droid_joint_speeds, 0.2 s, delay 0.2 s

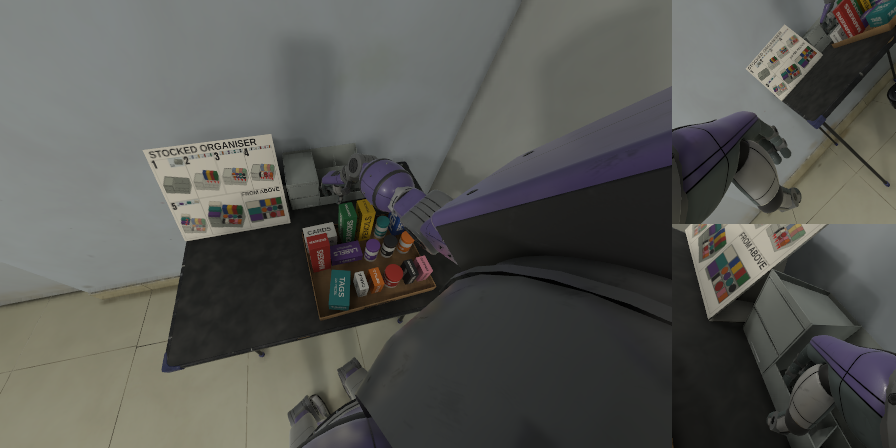R joints 37 28 -12 50 52 -46 -38, 534 -348 792, 0 -1 -100, 95 30 0, 24, tips 15 20 125, 15 74 126, 6 44 74, -10 40 66. L joints -32 20 52 104 90 -68 -86, 176 455 881, 27 3 -96, -81 54 -21, 40, tips 15 -19 124, 24 -74 125, 6 -75 125, -10 -40 66. Torso joints 531. Base. Head -35 55. Camera 73 -41 1416, 47 -33 -82, -57 -82 0

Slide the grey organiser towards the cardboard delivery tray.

[-0.28, 0.06, 0.03, 0.43, -0.11, -0.05, 0.26, 0.75, 0.000, 0.000, 0.000, 0.000, 0.000, 0.000, 0.000, 0.000, 0.000, 0.000, 0.000, 0.000, 0.00, 0.00, 0.00, 0.00, 0.00, 0.00, 0.00, 0.58, 0.000, 0.000, 0.000, 0.000, 0.000, 0.000, 0.000, 0.000, 0.000, 0.000, 0.000, 0.000, 0.000, 0.000, 0.000, 0.00, 0.00, 0.00]
